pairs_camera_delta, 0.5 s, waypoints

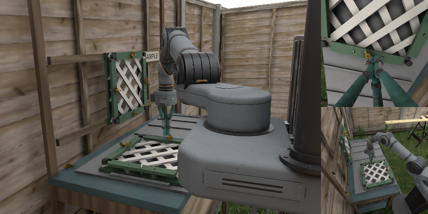R 27 119 1258, 2 98 21, -83 14 -54, 2. Base. Camera 476, -1 -97 -22

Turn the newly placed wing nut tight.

position x=+47 y=+2 z=-9 rotation rx=+0.3 ry=-16.8 rz=-3.8 grip=-2 | base forward=+0 left=+0 turn_left=+0.0
